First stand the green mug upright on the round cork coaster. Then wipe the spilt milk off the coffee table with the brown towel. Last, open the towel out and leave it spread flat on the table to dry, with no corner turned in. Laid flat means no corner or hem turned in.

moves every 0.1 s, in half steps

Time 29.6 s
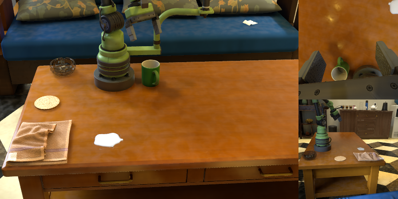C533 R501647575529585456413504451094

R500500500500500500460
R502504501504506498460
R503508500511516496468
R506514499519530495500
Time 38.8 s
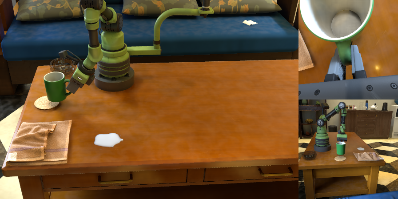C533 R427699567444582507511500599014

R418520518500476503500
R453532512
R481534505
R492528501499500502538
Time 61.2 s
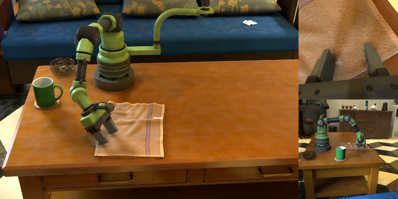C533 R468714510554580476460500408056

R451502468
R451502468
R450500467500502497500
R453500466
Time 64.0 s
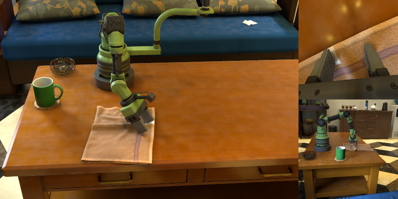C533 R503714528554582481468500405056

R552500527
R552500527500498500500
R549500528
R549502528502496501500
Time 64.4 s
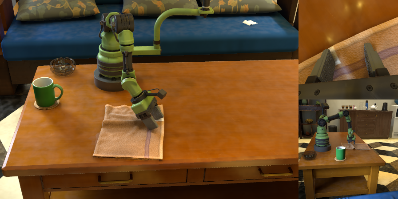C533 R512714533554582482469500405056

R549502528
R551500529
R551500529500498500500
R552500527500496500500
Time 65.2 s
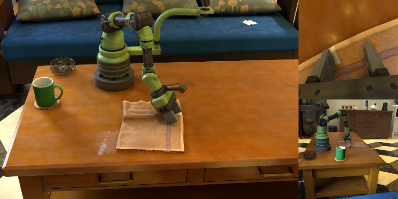C533 R529714543554583484471500404056

R549500528500496500500
R552500527
R552500527
R549500528500498500500
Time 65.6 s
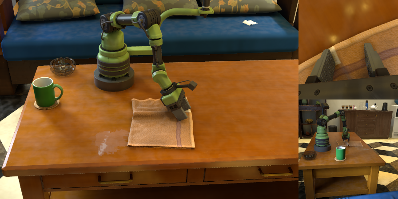C533 R539714548554583485473500404056

R543490526500496500500
R535478524502496501490
R526464532502492507500
R516458548503486512500
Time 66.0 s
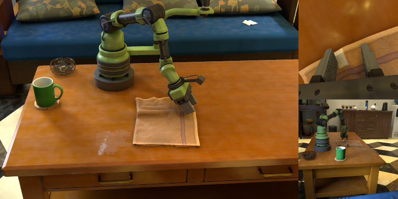C533 R545710554552584487477500403046

R512464570503480520500
R512476587503474525500
R512486597504472528500
R509490590503474525500
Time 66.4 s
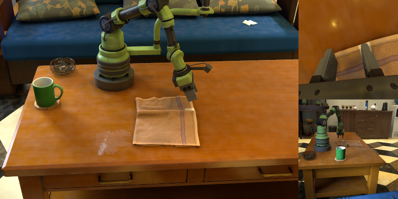C533 R547705569540592496492499400046

R506492578503478522500
R505494559502482517500
R503496535502490511500
hold
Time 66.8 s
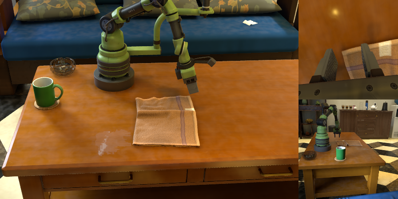C533 R548704578531595500502500400046

hold
hold
hold
R502524501500490500500
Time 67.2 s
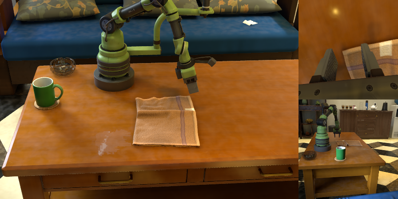C533 R548704579531595500502500400046

R503546502500482500500
R503554502500482500500
R502546501500486500500
R502536501
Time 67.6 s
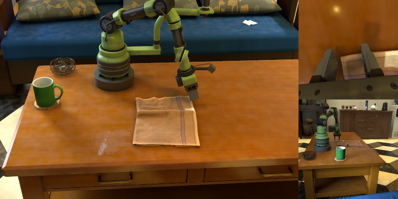C533 R549712579530595503512500401046

R500528500
R501518496
R502508491500500500491
R501502488
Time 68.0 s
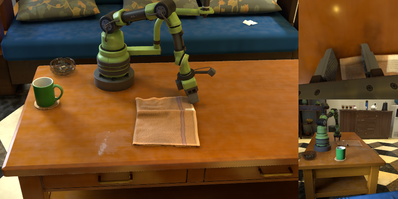C533 R549716578530595504513500401038

R501502488500500500483
R501502488
R501502488500500500490
R501502488500500500490
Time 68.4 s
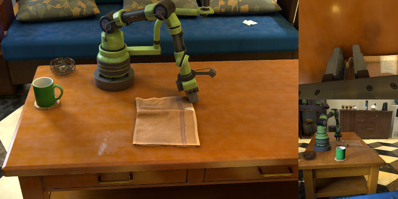C533 R549716576531595504513500401019

R501502488500500500490
R503502487500500500490
R501502488500500500495
R502502491
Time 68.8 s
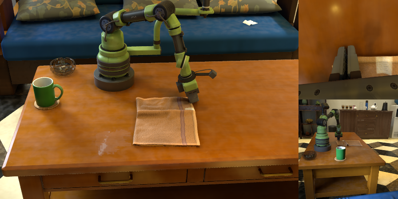C533 R549716574531595504513499401004

R502502494
hold
R500500500
R502492501
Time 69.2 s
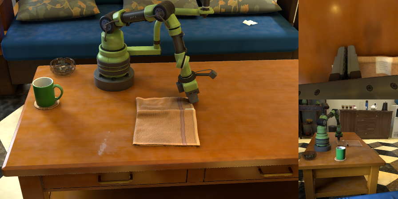C533 R550716574531595504513499401004

R502482501
R500472500
R500466500
R500474500
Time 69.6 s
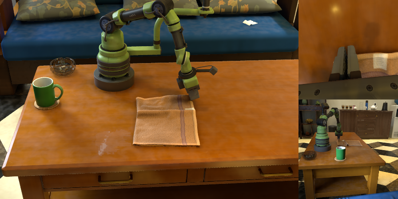C533 R550712574531595504513499401004

hold
hold
hold
R483498499504500495500
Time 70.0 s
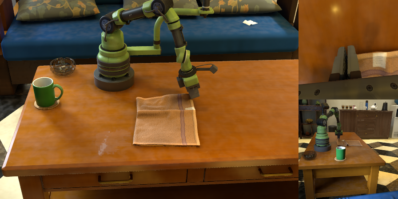C533 R550710574531595504513499401004

R466494499503500492500
R453490499501500488500
R443486489501500488500
R432482473500500490500
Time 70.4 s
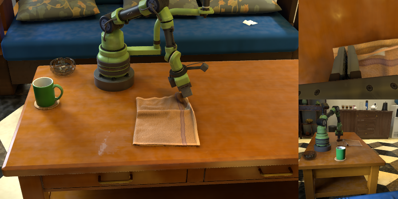C533 R541708573537593505513500401004

R423482459500500493500
R419484451499500494500
R417492447
R418496445
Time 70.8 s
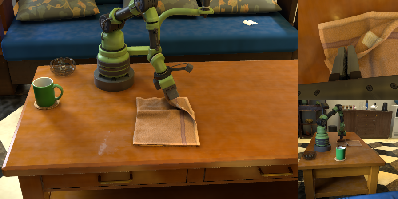C533 R528706565540591505513500401004

R418500445500500500500
R418500445
R417502444500504500500
R418502443499508502500
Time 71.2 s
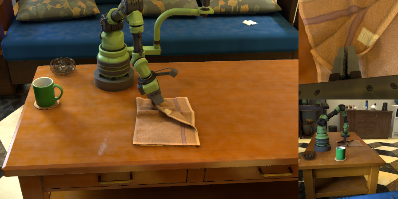C533 R512705554541591505511500401004

R418502443500514503500
R419502441500522503500
R419500441499532502500
R419500441499540502500
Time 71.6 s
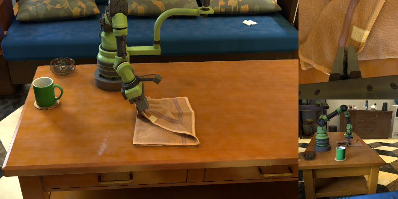C533 R498705544541591499497500400004

R419500438499546502500
R417502437502552501500
R416502439500552500500
R416502441499550502500
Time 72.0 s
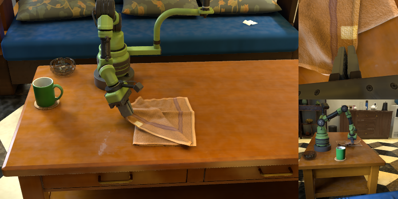C533 R483706533539591487467501406004

R415500460499542502500
R411500485500536503500
R409500514499526502500
R411500535499516502500
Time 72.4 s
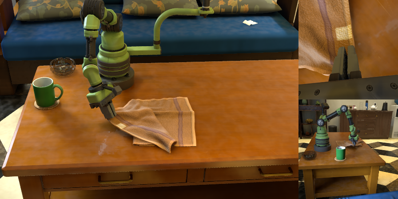C533 R469706530536591479449500414004

R417502550
R422504559
R427506565
R431506571503496502500
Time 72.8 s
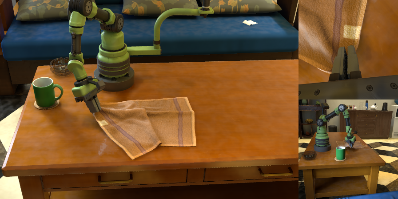C533 R453706541535591478447500416004

R439508577505492506500
R445510582509490512500
R454510580511486516500
R462512576511480518500
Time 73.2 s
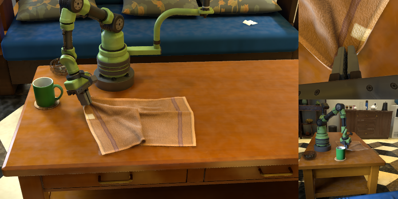C533 R443708555530594484452500412004

R471512571511474521500
R478514569509470522500
R483516562507472520500
R486518557506476515500
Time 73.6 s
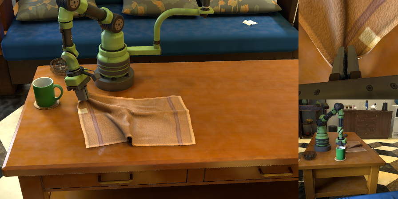C533 R439710567520598492467499406004

R490520556506480512500
R493522552504484508500
R494522551504488505526
R495514536
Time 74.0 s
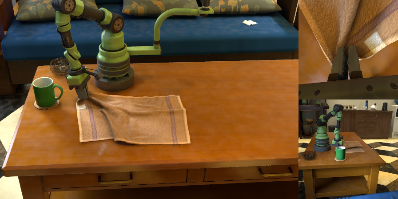C533 R437714576516599496475500403017

hold
R499498504
R500496500
R498490499
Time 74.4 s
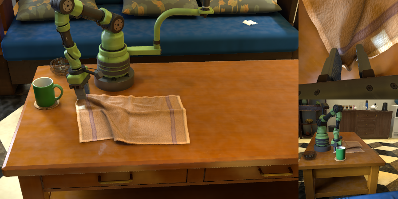C533 R437714577516599497476500403030

R498484499
R500472500
R500462500
R500458500
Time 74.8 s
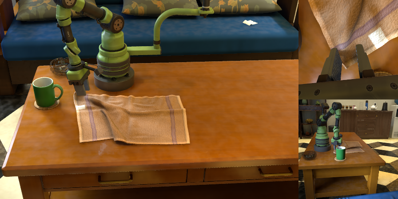C533 R437708577515599496476500403030

R500460500
R500474500
R500486500500500500500
hold
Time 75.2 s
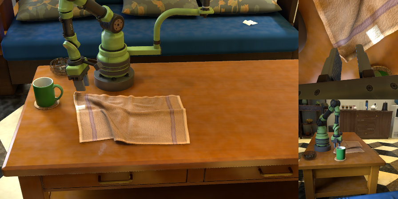C533 R437704577515599496476500403030

hold
hold
R497508470496514499517
R493516437490530500500
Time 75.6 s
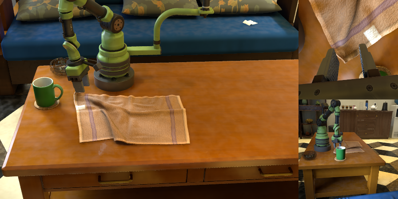C533 R437705575515599494472499404047

R495522398486546499500
R500524372481556495500
R509522353477560490500
R518518348475562483500
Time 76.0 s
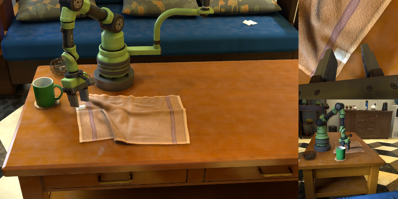C533 R437709552514597478442490419047

R531512347473560479500
R541508350472558474500
R553502354473556469500
R559500364474552465500
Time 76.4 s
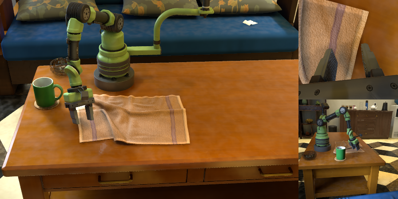C533 R445711526518589458416492447047

R554500390479542469500
R542504422484530475500
R527516455491516486500
R511526478495508494500
